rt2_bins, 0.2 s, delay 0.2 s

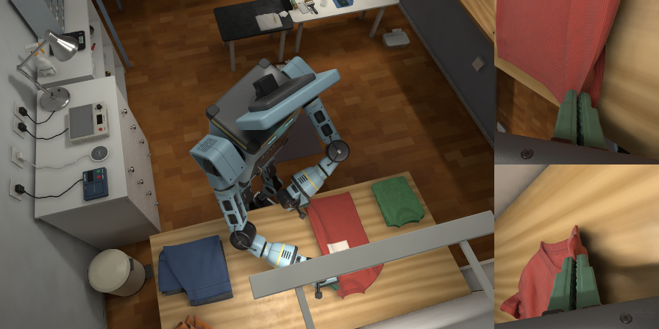R 651 -234 838, 66 20 -72, -46 -65 -60, 3. L 320 -5 830, 34 48 -81, -46 -66 -59, 3. Base. Camera 460 -603 2414, -29 33 -90, 76 65 -1

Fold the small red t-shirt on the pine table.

0 125 122 122 128 128 128 243 124 122 122 128 128 128 245 128 128 128
